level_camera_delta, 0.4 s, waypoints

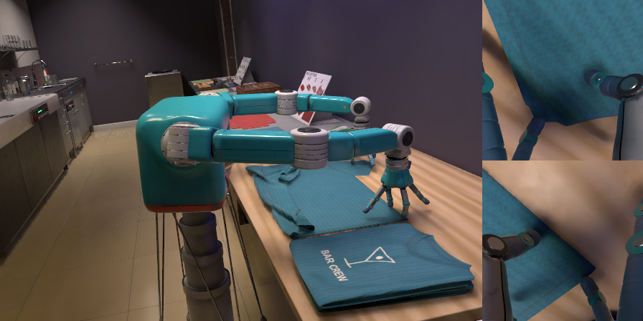R 392 535 1152, 0 100 1, 13 1 -99, 62, tips 0 -38 123, 90 0 114, 0 37 123, -93 0 111. L 420 537 1630, 0 100 -1, -98 -1 -18, 62, tips 0 38 123, 95 0 110, 0 -37 123, -96 0 109. Base. Camera 1357, -3 29 96, 99 11 0

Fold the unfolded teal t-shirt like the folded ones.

R499509503500500500501t500500500i504500496m500500500r497500497 L496509499500500500499t500500500i502500498m500500500r499500500 B500500500
